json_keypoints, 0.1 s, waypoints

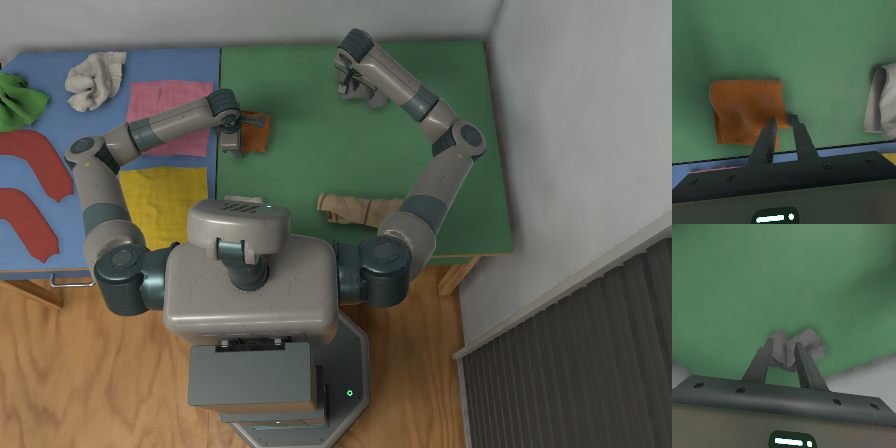R 687 -252 942, 17 -12 -98, 61 79 0, 40. L 572 107 833, 6 0 -100, -100 2 -6, 28. Base. Camera -215 -135 2357, 34 -2 -94, -3 -100 1
{"right": {"points": [666.4, -236.7, 1059.6, 668.8, -275.4, 942.1, 705.1, -228.0, 942.4]}, "left": {"points": [565.3, 107.0, 953.2, 548.4, 107.0, 832.1, 596.0, 106.2, 834.8]}, "base": [0.0, 0.0, 0.000]}

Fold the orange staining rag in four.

{"right": {"points": [667.3, -236.3, 1059.0, 669.6, -274.9, 941.6, 705.9, -227.6, 941.9]}, "left": {"points": [566.5, 107.9, 948.4, 550.0, 107.8, 827.5, 594.6, 107.1, 829.6]}, "base": [0.1, -0.1, -0.001]}
